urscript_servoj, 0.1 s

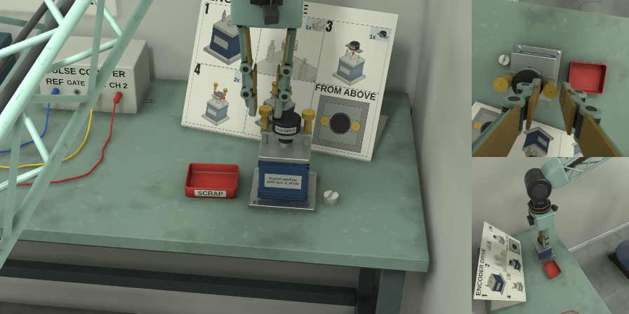R joints 11 67 48 0 65 -11, 1071 -210 199, 0 0 -100, 0 100 0, 33. Torso joints 250. Base. Camera -159 -307 909, 82 10 -56, 12 -99 0
servoj([0.1993, 1.1659, 0.8345, 0.0001, 1.1390, -0.2002])
rq_move(208)
set_torso([0.250])
set_base([0.000, 0.000, 0.0000])

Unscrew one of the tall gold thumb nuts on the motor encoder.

servoj([0.1991, 1.1659, 0.8362, -0.0006, 1.1372, 0.1493])
set_base([0.000, 0.000, -0.0002])
